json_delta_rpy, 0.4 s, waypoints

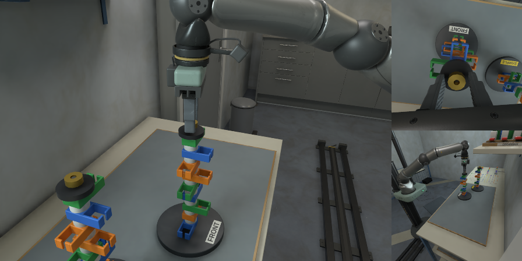R 665 243 315, 0 0 -100, -21 98 0, 35. Base. Camera 496 734 566, 27 -84 -46, -95 -32 2

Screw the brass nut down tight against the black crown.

{"arm": {"position": {"x": -0.1, "y": 0.1, "z": 0.2}, "rotation": {"roll": 0.0, "pitch": 0.0, "yaw": -0.5}, "grip": 0.00}, "base": {"forward": 0.0, "left": 0.1, "turn_left": 0.0}}
